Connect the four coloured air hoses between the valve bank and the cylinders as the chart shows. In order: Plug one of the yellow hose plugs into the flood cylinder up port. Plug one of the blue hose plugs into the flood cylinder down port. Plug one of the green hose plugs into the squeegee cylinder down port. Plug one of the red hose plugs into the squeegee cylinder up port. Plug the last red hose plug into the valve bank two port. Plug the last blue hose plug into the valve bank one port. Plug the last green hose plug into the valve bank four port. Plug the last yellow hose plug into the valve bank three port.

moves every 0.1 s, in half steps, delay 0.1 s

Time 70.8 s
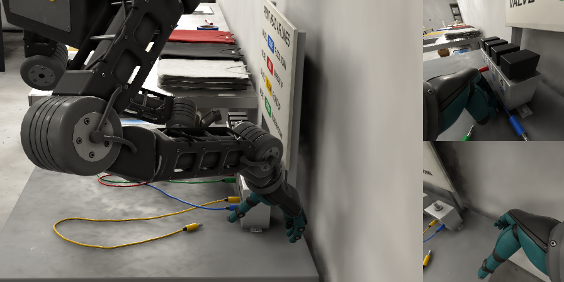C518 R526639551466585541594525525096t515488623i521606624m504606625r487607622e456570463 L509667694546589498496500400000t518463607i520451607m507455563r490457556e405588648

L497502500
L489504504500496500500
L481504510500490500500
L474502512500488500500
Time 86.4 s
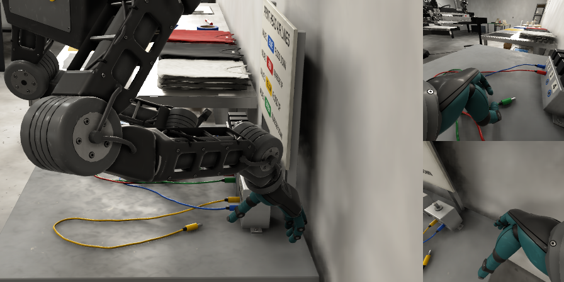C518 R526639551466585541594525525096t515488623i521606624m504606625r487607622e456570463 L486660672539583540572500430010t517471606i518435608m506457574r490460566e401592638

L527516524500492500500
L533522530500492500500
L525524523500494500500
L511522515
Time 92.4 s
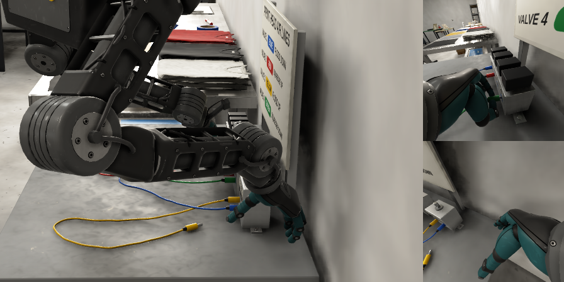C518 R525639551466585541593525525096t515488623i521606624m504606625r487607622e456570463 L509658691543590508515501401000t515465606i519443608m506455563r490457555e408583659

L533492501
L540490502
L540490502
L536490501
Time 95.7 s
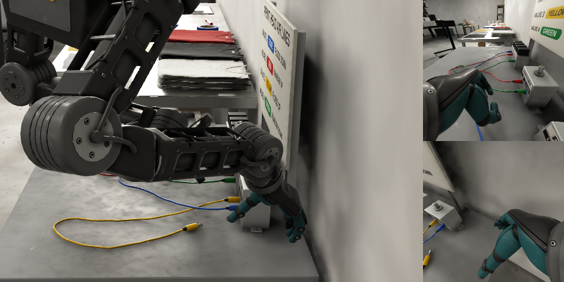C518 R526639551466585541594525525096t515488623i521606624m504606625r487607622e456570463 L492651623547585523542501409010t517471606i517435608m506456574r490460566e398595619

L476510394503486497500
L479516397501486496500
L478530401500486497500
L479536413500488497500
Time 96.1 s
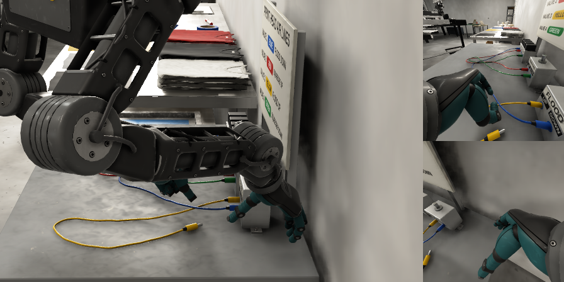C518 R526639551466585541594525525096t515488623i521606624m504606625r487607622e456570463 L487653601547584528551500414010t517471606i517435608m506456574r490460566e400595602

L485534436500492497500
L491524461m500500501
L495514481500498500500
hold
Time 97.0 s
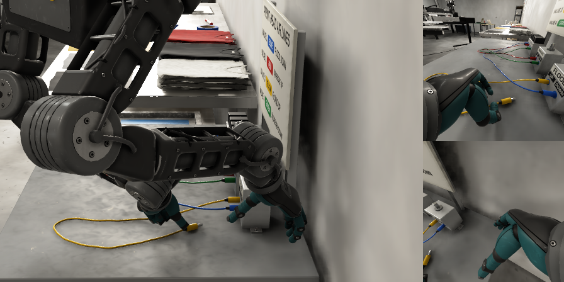C518 R526639551466585541594525525096t515488623i521606624m504606625r487607622e456570463 L484660588546583531556500417010t517471606i517435608m506456574r490460566e403594595

L528516523500502500500
L534522525e529508516
L528524520500502500500
L515522513
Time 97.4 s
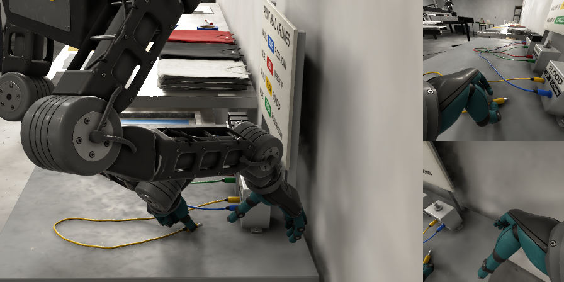C518 R526639551466585541594525525096t515488623i521606624m504606625r487607622e456570463 L490664593547583531555500416010t517471606i517435608m506456574r490460566e408595597

L508518506
L502510501
hold
hold
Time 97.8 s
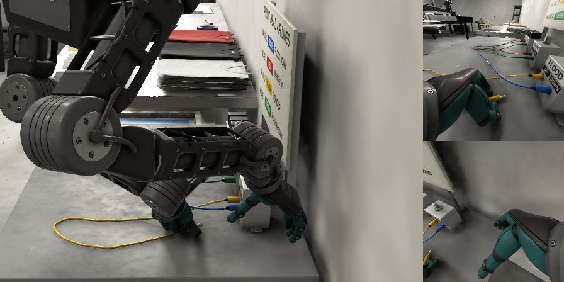C518 R526639551466585541594525525096t515488623i521606624m504606625r487607622e456570463 L491666594547583531555500416010t517471606i517435608m506456574r490460566e410595597

hold
L500502500t501495500i501505500
hold
L500502500t500496500i500505500
Li500505500
Li501505500
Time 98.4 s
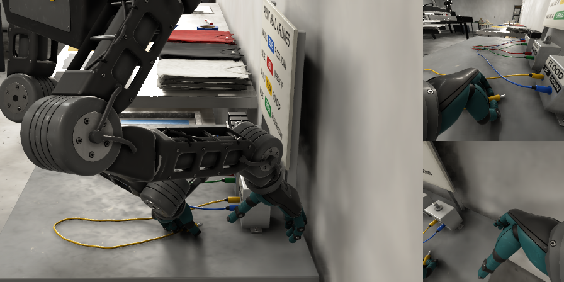C518 R526639551466585541594525525096t515488623i521606624m504606625r487607622e456570463 L491667594547583531555500416003t518466606i518440608m506456574r490460566e410595597

Lt500500499i500502499
L500498500t501493495i501507495m500500497r500500498
L500492500t502486492i503512492r500500497
L499476502500504500500t502485492i503513491m500500497r500500497
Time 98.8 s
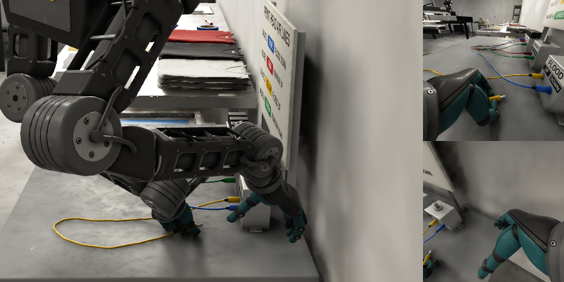C518 R526639551466585541594525525096t515488623i521606624m504606625r487607622e456570463 L491666594547583530555500416001t518466605i519443607m507456573r490460565e409595597

L499458507500506500500i503514492m500500497r500500497
L500442528498508499500t501490496i502510495m500500497r500500497
L501436555498510499500t501493498i502508497m500500497r500500497
L503456588498514499500t501492497i502508496m500500497r500499497
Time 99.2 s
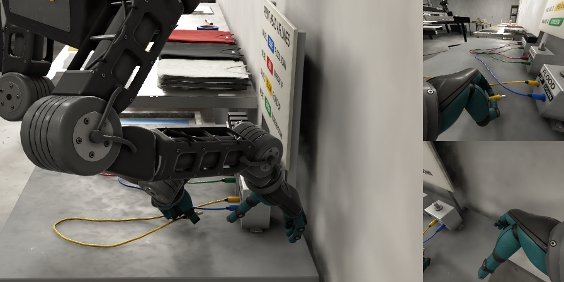C518 R526639551466585541594525525096t515488623i521606624m504606625r487607622e456570463 L491657597549583527551499414001t518465606i519443608m507456569r490460561e402595603

L505482608498516499500t501490495i501510494m500500497r500499497e464498587
L506496619500516497500t501488494i501511493m500500497e469494594
L504498618500514497500t501493496i502507496m500500497r500499498e472488588
L504500615498514499500
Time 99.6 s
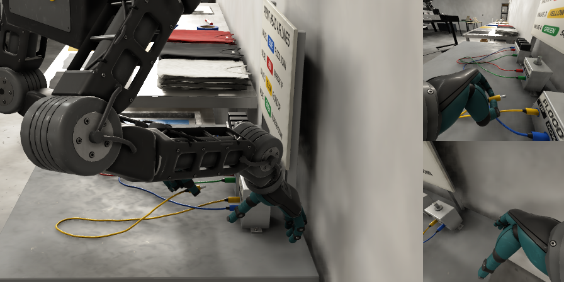C518 R526639551466585541594525525096t515488623i521606624m504606625r487607622e456570463 L492653620552583521541497409001t518465606i518443608m507456565r490459557e395594621

L505500616498514499500m500499498r500499499
L506500619500514500500r500499499
L504500618500514500500e482472578
L504500615498514499500e485468578
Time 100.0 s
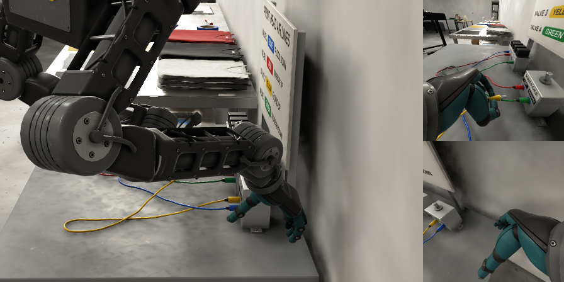C518 R526639551466585541594525525096t515488623i521606624m504606625r487607622e456570463 L493653644554583515531496405001t518465606i519443608m507455563r490457556e391589637

L504500618498512499500e486464574
L504500618497512500500t501492496i501508495
L505500616497514500500t501490495i501510494
L505500616498514499500t501488494i501511493
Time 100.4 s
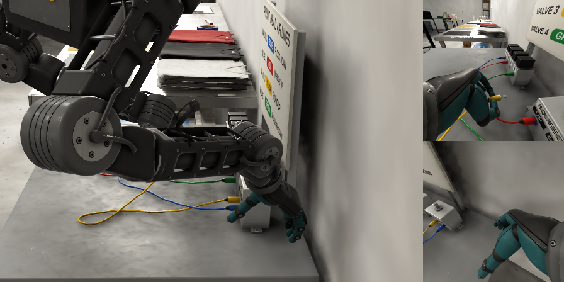C518 R526639551466585541594525525096t515488623i521606624m504606625r487607622e456570463 L494653669555583508522495403001t518465606i519443608m507455563r490457555e388582652

L505500616498514499500t502487493i502513492e500462557
L505500616498514499500t502485492i503514491e505462556
L508502610498514499500t502483491i503516490e512468549
L522514580498512499500
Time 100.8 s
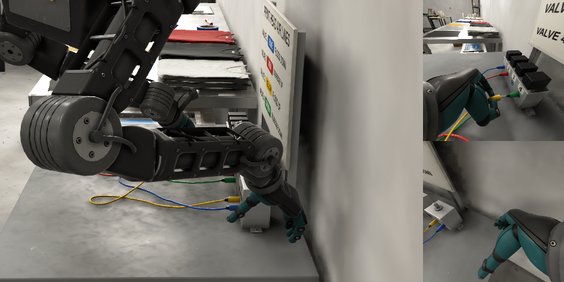C518 R526639551466585541594525525096t515488623i521606624m504606625r487607622e456570463 L496653693556583501512493401001t518465606i519443608m507455563r490457555e389574663

L537524546497510500500i503516489
L539524519499508502500t502484490
L531516507
L514508501500502500500t502486491i503515490
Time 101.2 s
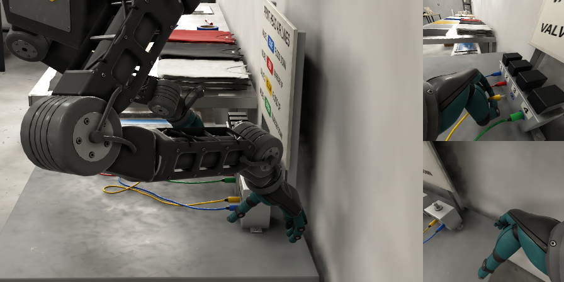C518 R526639551466585541594525525096t515488623i521606624m504606625r487607622e456570463 L502657702556583496505492400001t518465606i519443608m507455563r490457555e397576664

L507504498t502490494i502511493
Lt501494496i501508495
hold
Lt501493497
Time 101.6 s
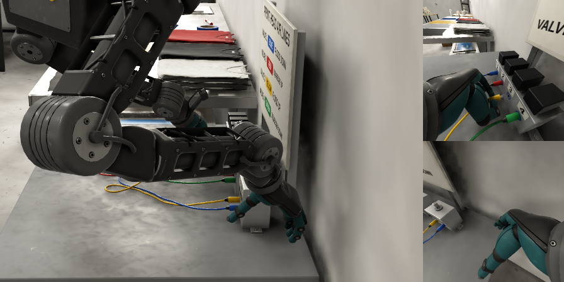C518 R526639551466585541594525525096t515488623i521606624m504606625r487607622e456570463 L504658702556583496505492400001t518465606i518443608m507455563r490457555e398577663

hold
hold
L507500501500500513500
L513500500500500526500
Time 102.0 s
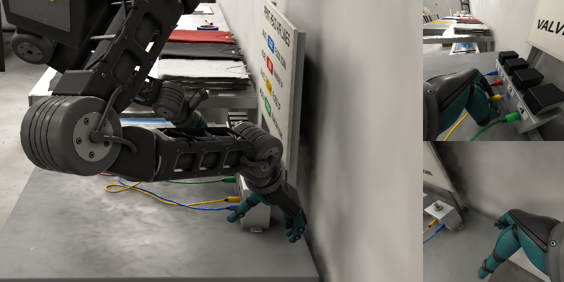C518 R526639551466585541594525525096t515488623i521606624m504606625r487607622e456570463 L504658702556583496505492400001t518465606i518443608m507455563r490457555e399577664

L519498502499500520500t501492496i502508495
L513500500
L506500499
Lt501493497i501507496
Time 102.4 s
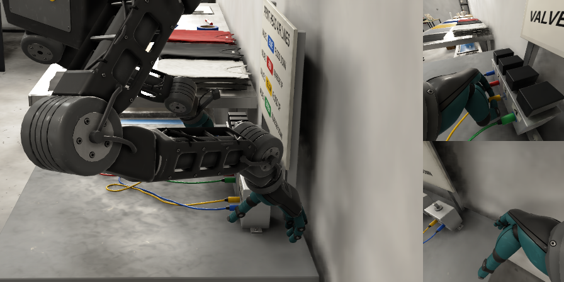C518 R526639551466585541594525525096t515488623i521606624m504606625r487607622e456570463 L506658702546589496506492401001t518466606i519443608m507455563r490457555e404577665

hold
Lt501491496i501509495
Lt502488494i502512493
L506498499t502485492i503514491
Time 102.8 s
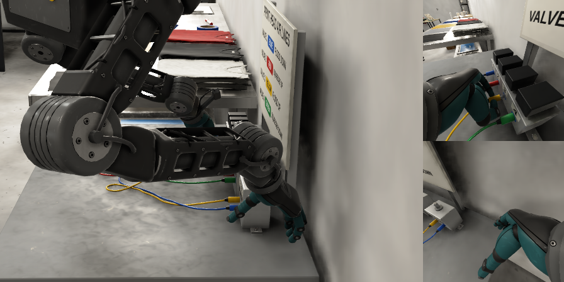C518 R526639551466585541594525525096t515488623i521606624m504606625r487607622e456570463 L506658702546589496506492401001t518465606i519443608m507455563r490457555e404577665

L511498499500498500500t502483490i503516488
L515498497t502481488i502519486
L517496498500498500500t504480488
L518494500500498500500
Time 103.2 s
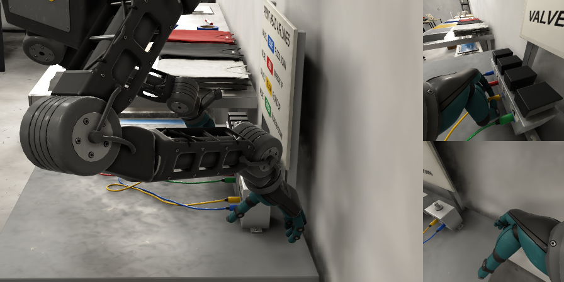C518 R525639551466585541593525525096t515488623i521606624m504606625r487607622e456570463 L507658702546589496507492401001t517465606i518443608m507455563r490457555e405578664

L518496500501496498500
L523494498500498497500
L530494499
L537492499500500497500
